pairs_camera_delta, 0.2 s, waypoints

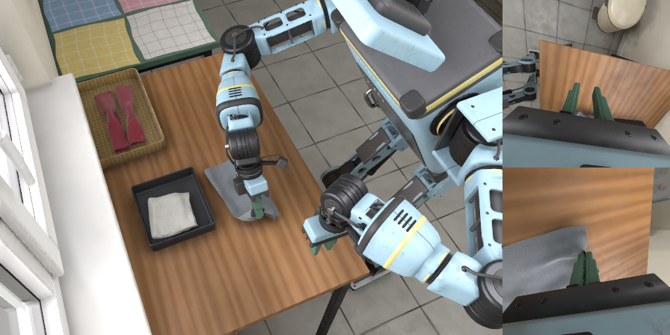R 18 116 1255, 17 84 52, 34 45 -83, 2. L 159 180 1083, -9 59 80, -92 26 -30, 25. Base. Camera 1148, 0 -56 -83

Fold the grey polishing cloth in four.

R: position x=-4 y=-12 z=-3 rotation rx=-1.5 ry=+0.4 rz=-0.3 grip=-2 | L: position x=+0 y=+0 z=+0
